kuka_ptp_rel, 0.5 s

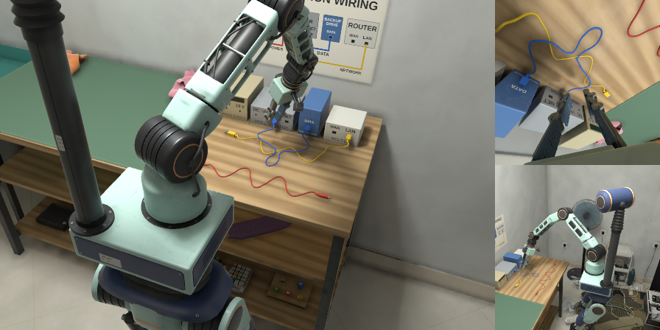R joints 24 49 17 91 17 32 -83, 635 -23 104, 25 32 -91, -82 56 -3, 30. Torso joints 406. Base. Camera -594 -387 917, 74 27 -62, 36 -93 2

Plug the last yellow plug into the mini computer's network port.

PTP_REL {A1 -6.10, A2 3.99, A3 3.51, A4 -4.44, A5 -6.21, A6 5.29, A7 -6.11}
GRIP(32.0)
